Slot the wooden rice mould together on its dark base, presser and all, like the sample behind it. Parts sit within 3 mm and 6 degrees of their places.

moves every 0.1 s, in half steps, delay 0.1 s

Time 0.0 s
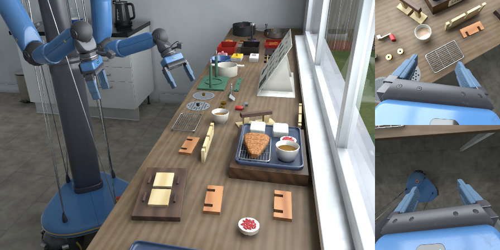C527 R416617556516599500491501400094e345588598 L492631614543580458423508437094e395599670

hold
R494498498499500496500
R485496493499502491500
R469494486497504482500
R453490482496504474500
R438488477494506465500
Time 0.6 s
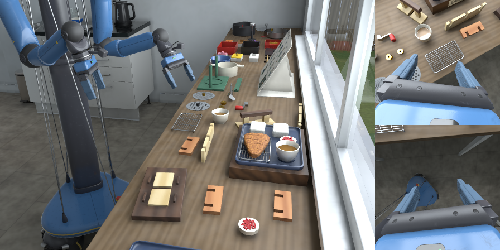C527 R410616553529596497489500401094e335593600 L492631614543580458423508437094e395599670

R427484471494506458500
R422482468493508456500
R422480468493508456500
R427482471494508458500
R439484475495506463500
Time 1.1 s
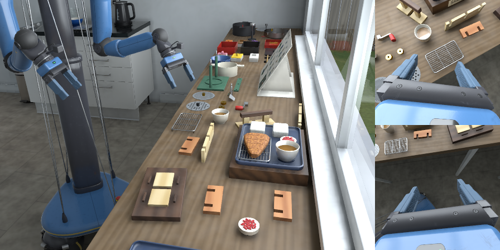C527 R389611545564576488482500402094e312600614 L492631614543580458423508437094e395599670

R454488480494504471500
R469490486495504482500
R481496492499504491500
hold
R500500500500500500500
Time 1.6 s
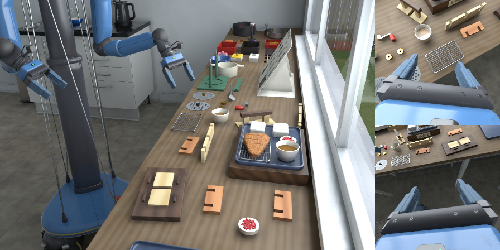C527 R381609542575564484479500402094e308600620 L492631614543580458423508437094e395599670

hold
hold
R500500500 B502502501
B506506502
B511513504
R505502497500500500500 B517520506
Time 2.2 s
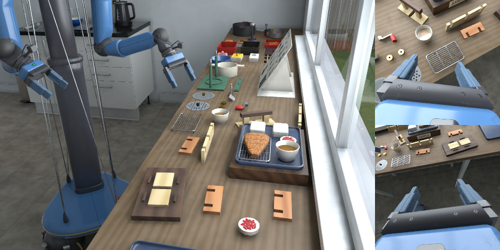C527 R384609541575564484480500402094e312600619 L495630614543580459423509436094e398599669

B523526508
B527530510
B530535512
B533539513
B536541513
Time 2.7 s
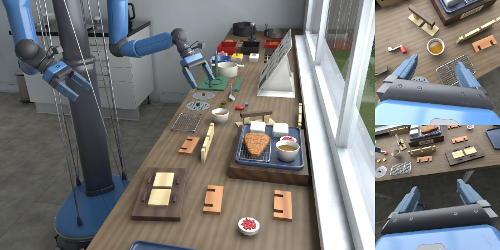C527 R412609535576564487484500401094e336600610 L520631613545580460426508433094e420599664

B537542514
B538543514
B538544514
B537543514
B535540514
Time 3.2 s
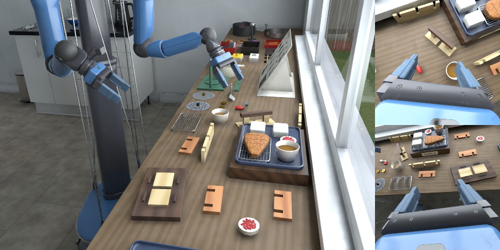C527 R450609529576564492489500401094e369600600 L553631612547580463430508429094e451599658

B532537512
B529533511
B525529509
B521523508
R496498501 L496496501 B516517506
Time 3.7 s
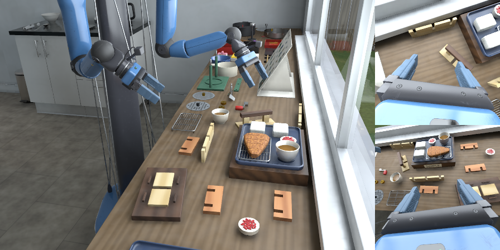C527 R478609527576564495493500400094e394600594 L578631614548580465433508427094e473599655

B510511504
B504505502
hold
hold
hold
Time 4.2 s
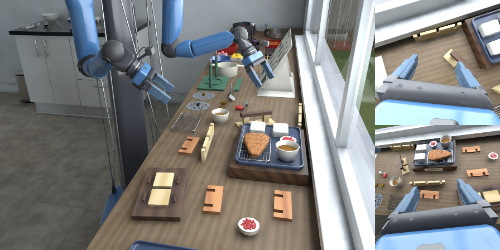C527 R482609526577564495494500400094e398600593 L581631614549580465433508426094e477599655

hold
hold
B500500500
R502498501
Re504512495 L498496501e502512499
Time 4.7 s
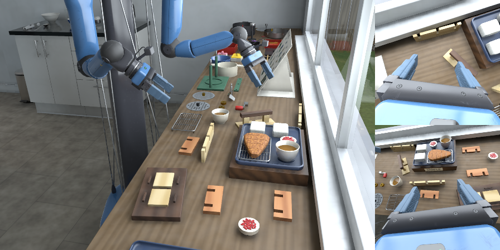C527 R482609526577564495494500400094e398600593 L581631614548580465433508426094e477599655

Re505522491 Le504524499
Re507528490 Le507530498
Re509532486 Le509534497
Re509534484 Le511538497
Re509534484 Le511536497
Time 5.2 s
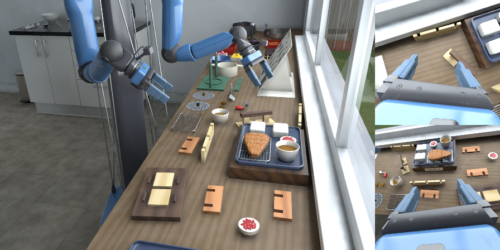C527 R482609526577564495494500400094e400608590 L581631614549580465433508426094e479608654

Re509532484 Le511534497
Re509526486 Le511530497
R498500499e505520489 L498500499e509522499
Re504512495 Le504512499
hold
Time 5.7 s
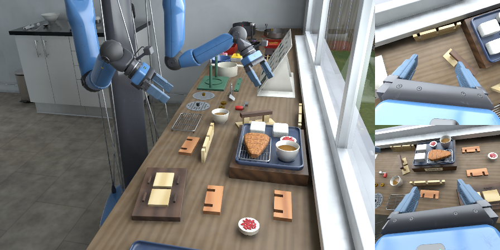C527 R482609526577564495494500400094e402615586 L581631614549580465433508426094e481615653

hold
L509504490504508501460
L518510474507520504460
L533518454512534508460
L546524437518546510500
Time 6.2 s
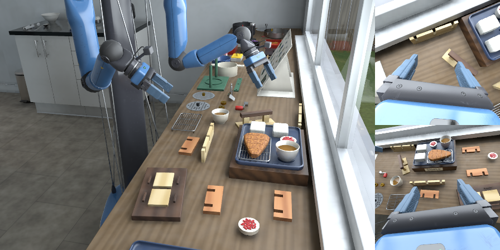C527 R482609526577564495494500400094e402614586 L585633608541584463423510437084e490615651

L556528427522556511460
L559530422524560511460
L559530422524562511462
L556526425524560511500
L553524430522556511500
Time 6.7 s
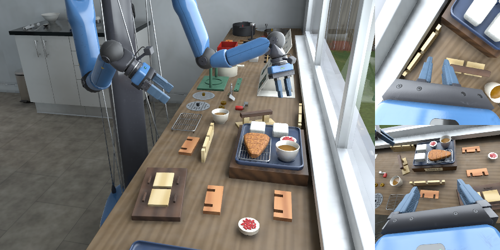C527 R482609526577564495494500400094e402614586 L601641587511594469401508491018e524607636

L548524437520550510500
L540524452517540507500
L529524465511530504500
L518524481506518502500
L507522492504508501500
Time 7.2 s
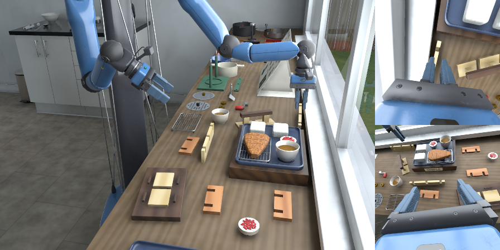C527 R482609526577564495494500400094e402614586 L611648575495598481404500527018e543591623

L501518498
L500512500
L502506501498500499500
hold
L500498500500500500500
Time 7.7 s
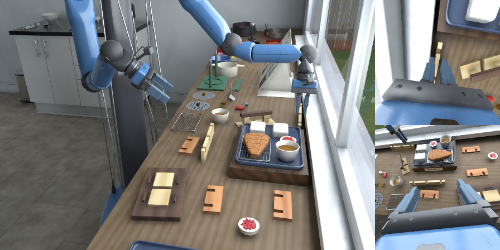C527 R482609526577564495494500400094e402614586 L611651574495598481404500528018e543591623

hold
hold
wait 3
L499502502
L499506502
L498508501
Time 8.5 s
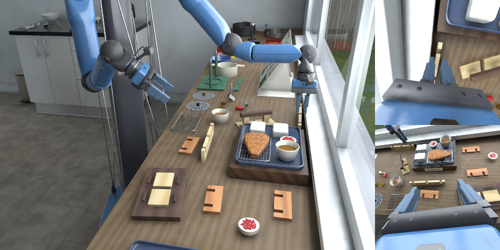C527 R482609526577564495494500400094e402614586 L611651574495598482404500528018e543591623

L498508501
L498510501
L498510499
L498510499
L500510500
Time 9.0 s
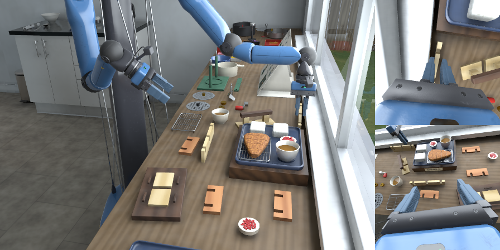C527 R482609526577564495494500400094e402614586 L610654575495598482404500528018e543591623

L500510500
L500510500
L500510500
L500510500
L500510500
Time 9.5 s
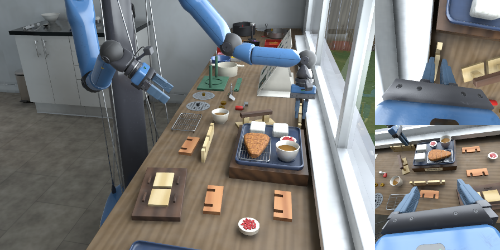C527 R482609526577564495494500400094e402614586 L610657574495598482404500528018e543591622

L500510500
L500510500
L499510502
L499510502
L500508500
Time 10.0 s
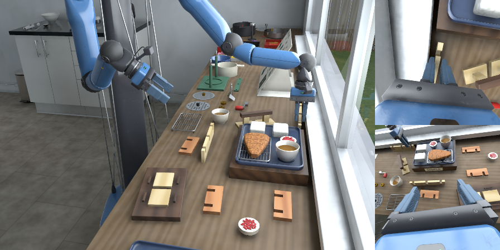C527 R482609526577564495494500400094e402614586 L610660575495598482404500528018e544590622

L500506500
hold
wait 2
L498498499500500500489
hold
L500500500
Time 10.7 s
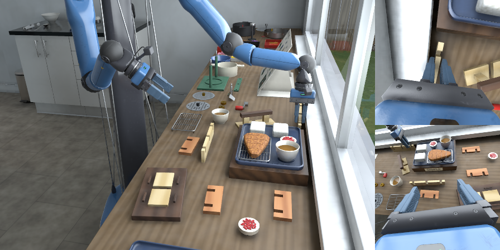C527 R482609526577564495494500400094e402614586 L610661575495598482404500528018e544590622

hold
hold
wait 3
L498494501
L496486501
L489474503
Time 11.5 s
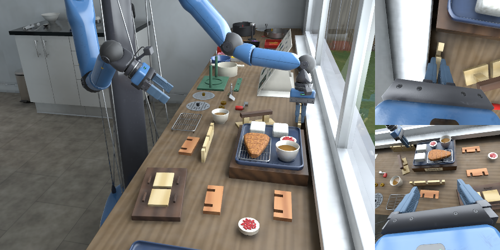C527 R482609526577564495494500400094e402614586 L610661575495598482404500528011e543591623

L482460503
L472448502
L466438496
L455436484
L444440470
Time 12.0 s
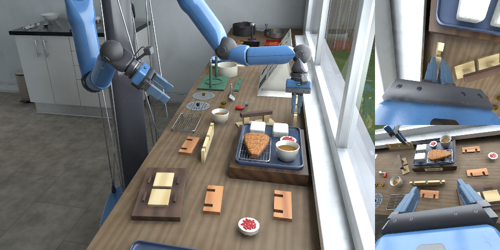C527 R482609526577564495494500400094e402614586 L603647574495598481404501528011e536597624

L436448455
L430458443500502500500
L426470435
L422480434499502502500
L420486432499502502500
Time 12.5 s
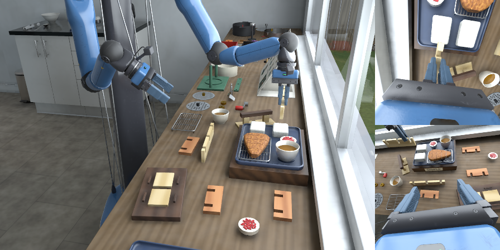C527 R482609526577564495494500400094e402614586 L584636560495598482404501529011e527600619

L419492431
L419496431500502500500
L419496431
L419498431
L419498431
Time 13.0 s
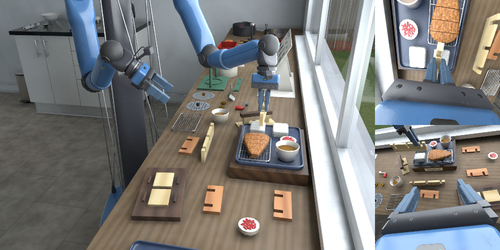C527 R482609526577564495494500400094e402614586 L561634541495598482405501530011e517600611

L418500433500502500500
L418500433
L420502432499502502500
L420506432
L420512432
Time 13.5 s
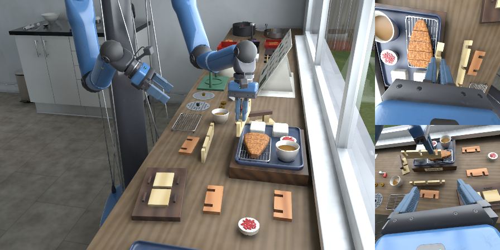C527 R482609526577564495494500400094e402614586 L539635522494598482405500531011e510597602

L420516434498502499500
L420520434
L422520434
L432516442500502500500
L442514451
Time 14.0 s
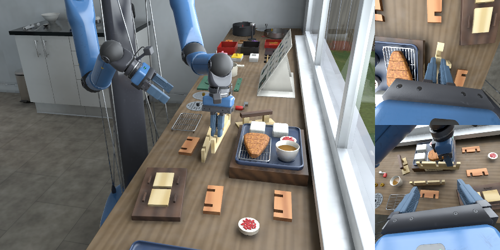C527 R482609526577564495494500400094e402614586 L516640504494598482405500532011e502590590

L459510464
L475506480
L488502492
hold
hold
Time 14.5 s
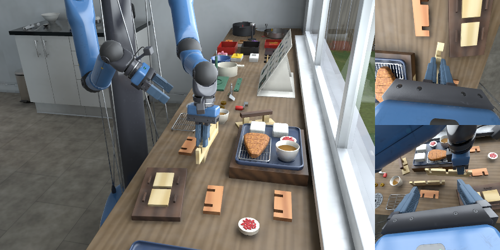C527 R482609526577564495494500400094e402614586 L508642497494598482406500533011e499587586

hold
hold
B501495502
B502486506
L499500498 B504476510
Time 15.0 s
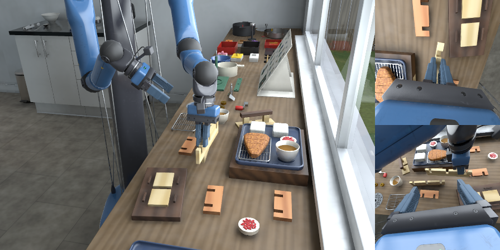C527 R482609526577564496495500400094e400614585 L508642496494598482405500532011e497587585

B505468514
B507460517
B508453520
B510447523
B510443525
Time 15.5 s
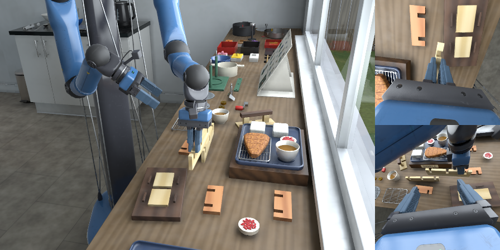C527 R471609513577564501501500400094e387614567 L500642485495598481403500526011e484587574

R500500500 B511440526
B511439527
B512439527
B511440526
B510443524
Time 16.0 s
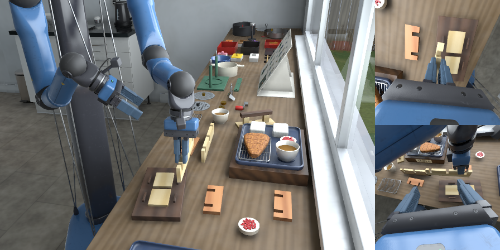C527 R459609494576564509512500401094e370614539 L490642469497598481401500515011e465586556

B509447523
B508453521
B507459518
B506467514
B504476510
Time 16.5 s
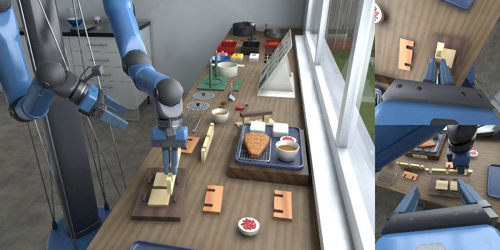C527 R451609479576564515519500402094e359614517 L484642457499598481400500508011e453586541

B502486507
B501494503
hold
hold
hold
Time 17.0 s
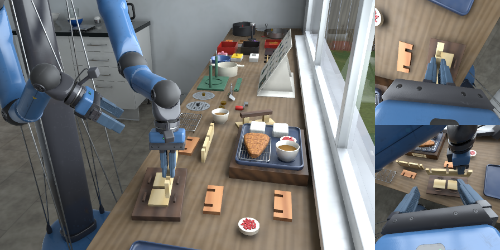C527 R451609477575564516520500402094e357614514 L484642455499598481400500507011e451586539

hold
hold
hold
hold
hold
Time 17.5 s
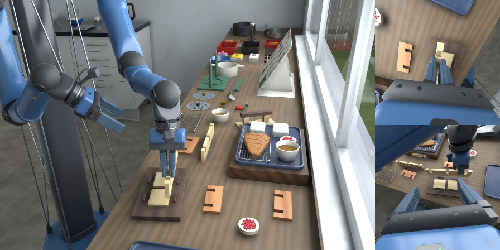C527 R450609476575564516520500402094e357614514 L483642455499598481400500507011e451586539

hold
R494496494 L498506501499500491500
R484494485 L494514500500500481500
R473488473 L489524501500500473500
R464484462 L489530501499500468500
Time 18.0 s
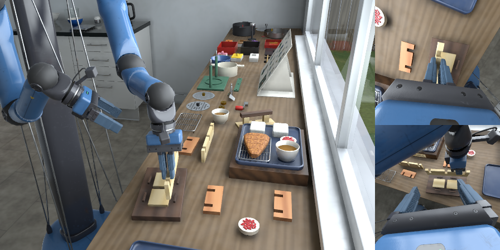C527 R447608474575564516520500402094e357614513 L483645455511597480401513507011e447590541

R460484459 L491532501497500474500
R464484462 L496528501498500485500
R473488471 L500520500500500494500
R485492481 L499512502
R492498491 L499506502
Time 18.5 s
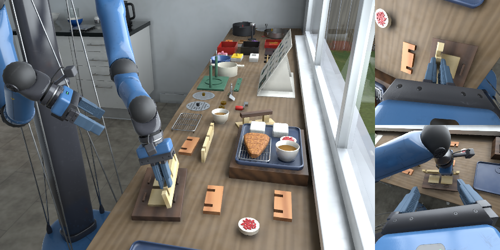C527 R439604464575564516520500402094e358614508 L481652455524595479404526507011e442593543

hold
hold
hold
R500498500 L500498500
hold
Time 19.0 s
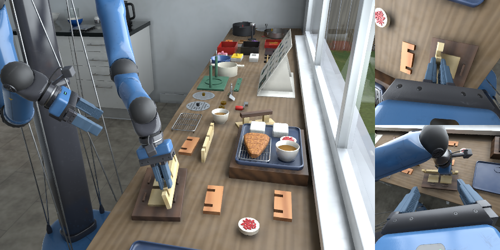C527 R438604464575564516520500402094e358614508 L481652455524595479404526507011e442593543

hold
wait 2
L500500500
L500504500
L500508500
L500508500
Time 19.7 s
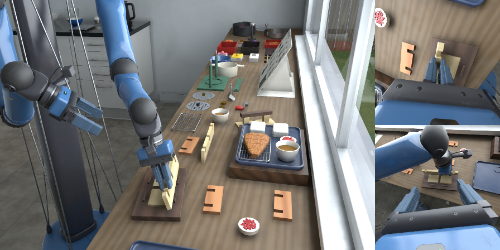C527 R438604464575564516520500402094e358614508 L481653455524595479404526507011e442593543

L498508499
L498506501
L496506501499500502500
L496506501
L500504500501500504500
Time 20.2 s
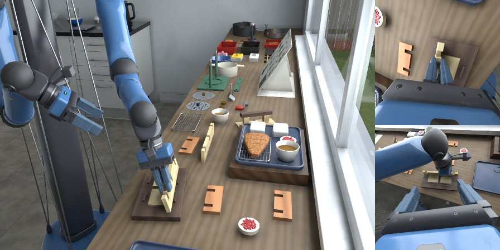C527 R438604464575564516520500402094e358614508 L481656455523595479403525507011e442593543

L502502501501500511500
L504500501502500515500
L504500501501500517500
L504500499501500517500
L504500499501500517500
